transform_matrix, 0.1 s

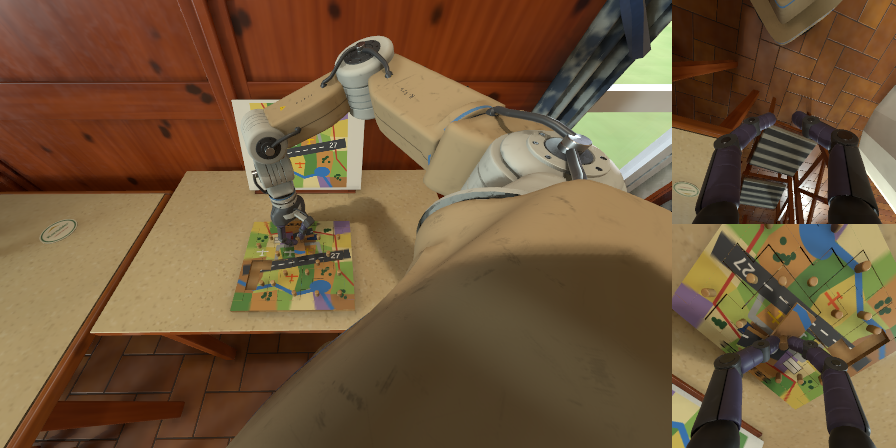R 377 -272 83, -9 -1 -100, 8 100 -2, 7, tips 0 -12 145, 0 11 146. L 279 373 147, 0 0 -100, -87 49 0, 18, tips 0 17 146, 0 -17 146. Base. Head -51 52. Camera 67 -58 612, 39 -48 -79, -78 -63 0
right matrix: -0.993 0.082 -0.086 0.377 0.083 0.996 -0.014 -0.272 0.084 -0.021 -0.996 0.083; gripper: 0.007; thumb: 0.000 -0.012 0.145; index: 0.000 0.011 0.146
left matrix: -0.492 -0.870 -0.002 0.279 -0.870 0.492 -0.002 0.373 0.002 0.001 -1.000 0.147; gripper: 0.018; thumb: 0.000 0.017 0.146; index: 0.000 -0.017 0.146
base: 0.000 0.000 0.000
head: -0.890 0.907

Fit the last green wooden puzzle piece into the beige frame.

right matrix: -0.981 0.168 -0.093 0.398 0.169 0.986 0.000 -0.212 0.091 -0.016 -0.996 0.082; gripper: 0.000; thumb: 0.000 -0.003 0.141; index: 0.000 -0.005 0.139
left matrix: -0.492 -0.870 -0.002 0.280 -0.870 0.492 -0.002 0.373 0.003 0.001 -1.000 0.147
head: -0.887 0.907
